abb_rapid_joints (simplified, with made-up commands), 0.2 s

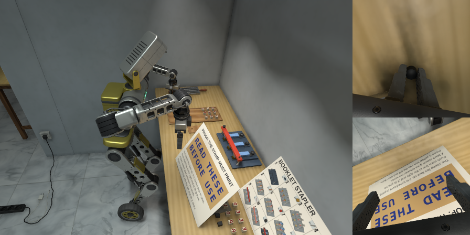R joints 3 124 20 111 130 -96 29, 318 -341 328, 0 0 -100, 0 100 0, 110. L joints 112 110 -126 118 76 -80 82, 257 467 15, 0 0 -100, -94 35 0, 17. Torso joints 367. Base. Camera 300 -1052 1009, 0 78 -63, 100 3 4
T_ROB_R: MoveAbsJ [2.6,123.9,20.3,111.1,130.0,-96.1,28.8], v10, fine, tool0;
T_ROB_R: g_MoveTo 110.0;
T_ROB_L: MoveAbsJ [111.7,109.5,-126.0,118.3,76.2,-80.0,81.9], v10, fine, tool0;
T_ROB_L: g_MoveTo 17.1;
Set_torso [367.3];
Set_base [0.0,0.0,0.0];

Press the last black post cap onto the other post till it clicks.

T_ROB_L: MoveAbsJ [111.9,109.9,-122.8,119.4,77.5,-83.1,81.9], v80, fine, tool0;
T_ROB_L: g_MoveTo 10.6;
